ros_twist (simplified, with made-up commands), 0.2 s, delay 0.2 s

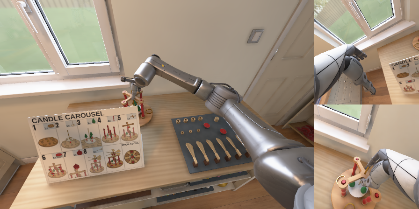R 735 37 954, 5 29 -95, 100 -3 4, 21, tips 14 25 134, 16 77 135, 7 48 72, -11 45 65. L 455 482 1227, 0 -1 -100, -97 -26 0, 104, tips 9 10 133, 25 -112 135, 6 -113 135, -11 -113 131. Base. Camera 138 -11 1389, 74 -12 -66, -16 -99 0

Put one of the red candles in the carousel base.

right_twist: {linear: {x: 0.000, y: 0.001, z: 0.032}, angular: {x: 0.00, y: 0.00, z: 0.00}}
right_gripper: {position: 0.023}
right_thumb: {thumb_x: 0.002, thumb_y: -0.005, thumb_z: 0.000}
right_index: {index_x: 0.000, index_y: 0.000, index_z: 0.000}
right_middle: {middle_x: 0.000, middle_y: 0.000, middle_z: 0.000}
right_ring: {ring_x: 0.000, ring_y: -0.003, ring_z: 0.007}
left_twist: {linear: {x: 0.000, y: 0.000, z: 0.000}, angular: {x: 0.00, y: 0.00, z: 0.00}}
left_gripper: {position: 0.104}
left_thumb: {thumb_x: 0.000, thumb_y: 0.000, thumb_z: 0.000}
left_index: {index_x: 0.000, index_y: 0.000, index_z: 0.000}
left_middle: {middle_x: 0.000, middle_y: 0.000, middle_z: 0.000}
left_ring: {ring_x: 0.000, ring_y: 0.000, ring_z: 0.000}
cmd_vel: {linear: {x: 0.000, y: 0.000}, angular: {z: 0.00}}
